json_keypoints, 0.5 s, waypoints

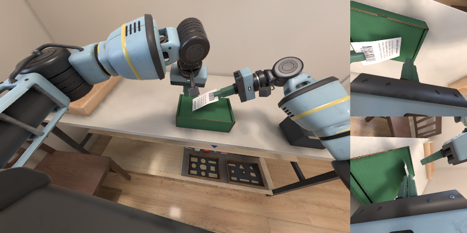R 621 -62 141, -8 86 -50, -5 50 86, 0. L 600 57 145, 34 4 -94, -9 100 1, 0. Base. Camera 221 17 427, 65 15 -74, 22 -98 0
{"right": {"points": [630.9, -165.4, 200.9, 621.4, -67.1, 132.0, 620.4, -57.1, 149.3]}, "left": {"points": [559.4, 51.9, 258.1, 599.4, 66.8, 145.5, 601.2, 46.9, 145.3]}, "base": [0.0, 0.0, 0.000]}

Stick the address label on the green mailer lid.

{"right": {"points": [631.6, -179.0, 161.2, 622.3, -80.7, 92.3, 621.4, -70.7, 109.6]}, "left": {"points": [566.1, 10.1, 217.2, 606.7, 25.4, 104.9, 608.6, 5.1, 104.6]}, "base": [0.0, -0.1, 0.000]}
